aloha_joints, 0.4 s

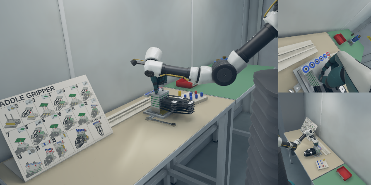R joints 39 0 62 -37 -101 86, 546 -340 983, -1 0 -100, -7 -100 0, 4, tips 16 34 125, 16 59 125, 7 45 63, -10 42 56, -22 42 51. Torso joints 463. Base. Camera 383 853 1394, 20 -92 -33, -98 -19 -7
[0.677, 0.006, 1.083, -0.654, -1.763, 1.504, 0.04, 0.016, 0.034, 0.125, 0.016, 0.059, 0.125, 0.007, 0.045, 0.063, -0.010, 0.042, 0.056, -0.022, 0.042, 0.051, 0.463, 0.000, 0.000, 0.000]

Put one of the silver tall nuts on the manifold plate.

[0.445, 0.102, 1.504, -0.339, -1.470, 0.716, 0.11, 0.015, 0.030, 0.125, 0.016, 0.064, 0.125, 0.007, 0.044, 0.065, -0.010, 0.041, 0.058, -0.022, 0.041, 0.053, 0.463, 0.000, 0.000, 0.000]
